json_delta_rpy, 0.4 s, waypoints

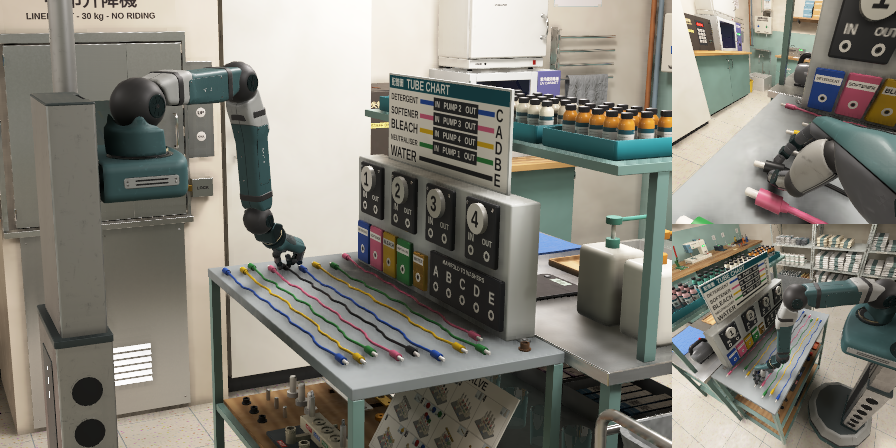R 520 355 13, 2 55 -83, 100 -4 0, 2, tips 17 35 124, 20 58 125, 6 44 71. Camera -388 -2023 707, 40 89 -22, 91 -41 0

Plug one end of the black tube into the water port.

{"arm": {"position": {"x": 0.3, "y": 0.0, "z": 1.4}, "rotation": {"roll": -0.1, "pitch": 0.1, "yaw": 0.0}, "grip": 0.00, "thumb": {"thumb_x": 1.0, "thumb_y": 27.4, "thumb_z": -11.7}, "index": {"index_x": 1.2, "index_y": -26.9, "index_z": -13.1}, "middle": {"middle_x": 0.0, "middle_y": 0.0, "middle_z": -3.8}}}
